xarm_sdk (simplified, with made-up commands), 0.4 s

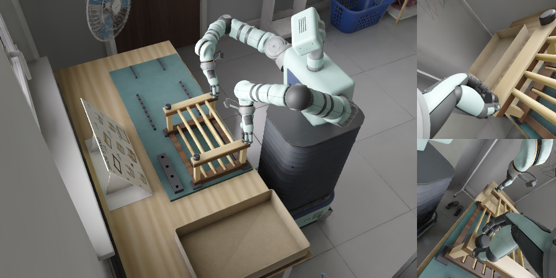R 428 -216 199, 0 0 -100, 15 99 0, 38, tips 13 14 104, 18 65 106, 3 65 105. L 428 91 199, 0 0 -100, -22 -98 0, 20, tips 19 -23 104, 18 -57 106, 3 -53 104. Base. Camera 1049 1003 1489, -29 -58 -76, -90 43 1
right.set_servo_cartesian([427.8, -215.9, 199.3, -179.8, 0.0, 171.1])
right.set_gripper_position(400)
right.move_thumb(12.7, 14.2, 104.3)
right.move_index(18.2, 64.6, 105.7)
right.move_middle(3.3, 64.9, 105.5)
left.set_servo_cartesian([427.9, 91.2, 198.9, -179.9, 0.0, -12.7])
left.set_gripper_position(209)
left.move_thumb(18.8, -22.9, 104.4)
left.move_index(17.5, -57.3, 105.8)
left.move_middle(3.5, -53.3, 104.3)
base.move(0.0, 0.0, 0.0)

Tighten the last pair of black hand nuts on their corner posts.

right.set_servo_cartesian([428.1, -215.9, 211.0, -179.8, -0.1, 171.1])
right.set_gripper_position(419)
right.move_thumb(12.8, 13.3, 104.3)
right.move_index(18.2, 65.2, 105.7)
right.move_middle(3.3, 65.3, 105.4)
left.set_servo_cartesian([428.9, 90.6, 210.6, -180.1, 0.0, -13.0])
left.set_gripper_position(279)
left.move_thumb(18.5, -18.4, 104.5)
left.move_index(17.8, -62.2, 105.9)
left.move_middle(3.0, -58.6, 104.6)
